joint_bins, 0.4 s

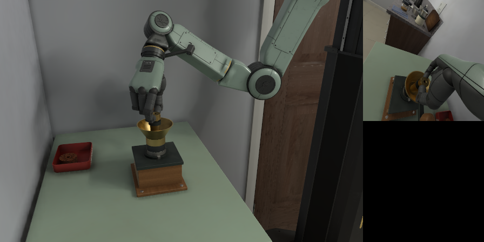R joints 16 15 108 38 -108 -59, 556 -10 185, 1 0 -100, 50 87 0, 10, tips 23 35 129, 24 75 131, 8 53 77, -13 51 68. Torso joints 726. Camera 704 761 504, -26 -89 -38, -96 28 0

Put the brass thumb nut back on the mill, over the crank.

121 106 159 91 163 199 0 128 128 128 128 128 128 128 128 128 128 128 128 128
